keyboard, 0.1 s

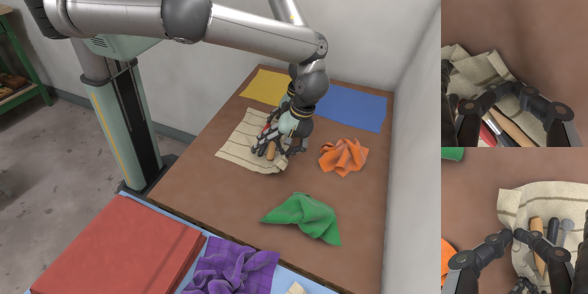R 184 558 549, -10 99 5, -92 -11 37, 0, tips 0 -11 145, 23 87 141, 0 6 147, -23 87 141. L 233 610 710, 0 100 1, 58 0 -82, 0, tips 0 5 145, 23 -78 146, 0 -7 147, -23 -78 145. Base. Camera 1429, -1 70 71, 100 2 0

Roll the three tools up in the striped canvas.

L> d4 f1 s2 middle 0 1 -1
